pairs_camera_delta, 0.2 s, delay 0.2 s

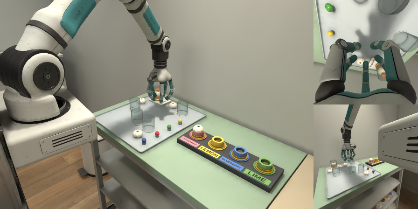R 16 -37 1133, 0 89 45, -15 -45 88, 49, tips 0 -32 147, 31 -10 147, 19 27 147, -19 26 146, -31 -10 147. Base. Camera 581, 0 -89 -45

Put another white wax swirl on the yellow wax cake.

position x=-59 y=-28 z=+76 rotation rx=+0.3 ry=-0.2 rz=+0.0 grip=+1 thumb thumb_x=+0 thumb_y=+1 thumb_z=+0 index index_x=+0 index_y=+0 index_z=+0 middle middle_x=+0 middle_y=+0 middle_z=+0 ring ring_x=+0 ring_y=+0 ring_z=+0 little little_x=+1 little_y=+0 little_z=+0
